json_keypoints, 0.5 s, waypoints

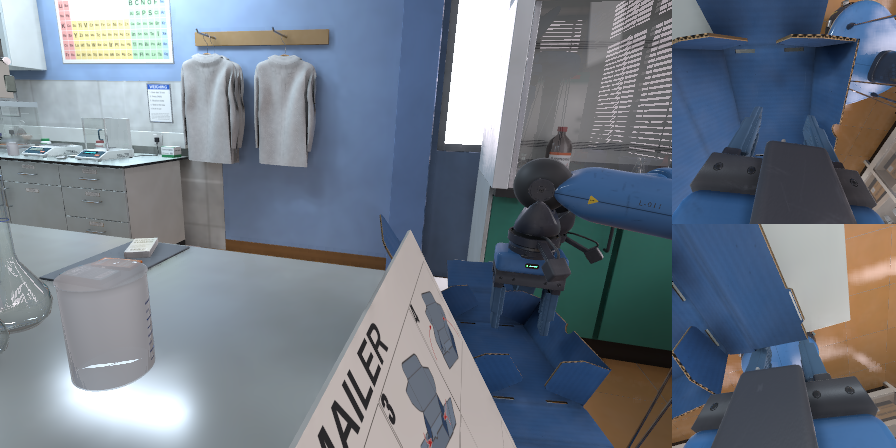R 424 -74 827, 17 -12 -98, -8 -99 10, 40. L 461 112 860, -1 -7 -100, -100 4 1, 60. Base. Camera 609 737 1167, 24 -93 -26, -97 -25 3
{"right": {"points": [404.3, -60.5, 944.1, 426.7, -44.4, 823.4, 422.0, -104.3, 829.7]}, "left": {"points": [462.5, 119.6, 979.6, 420.8, 113.2, 860.3, 501.1, 110.2, 859.5]}, "base": [0.0, 0.0, 0.000]}

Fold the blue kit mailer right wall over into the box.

{"right": {"points": [401.5, -61.9, 943.7, 424.0, -44.9, 823.3, 419.4, -104.8, 829.1]}, "left": {"points": [463.1, 120.4, 979.2, 421.3, 114.0, 859.9, 501.7, 110.9, 859.1]}, "base": [0.5, -0.5, -0.001]}
